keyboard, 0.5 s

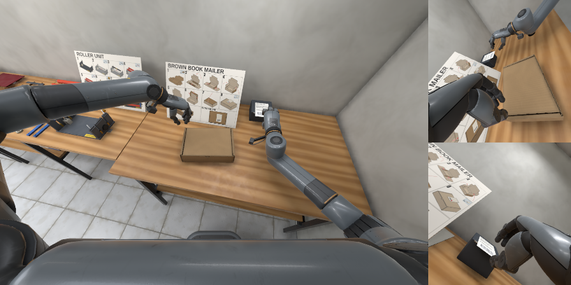R 255 531 535, 13 69 71, 9 -72 68, 30, tips 17 23 124, 26 69 125, 6 70 124, -15 70 121. L -143 474 461, -5 100 -2, -91 -6 -41, 15, tips 17 -31 124, 25 -62 125, 6 -63 125, -14 -63 121. Base. Head 0 54. Camera 646, 0 81 59, 100 0 0

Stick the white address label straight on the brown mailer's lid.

R> d7 f29 w43 i9 l1
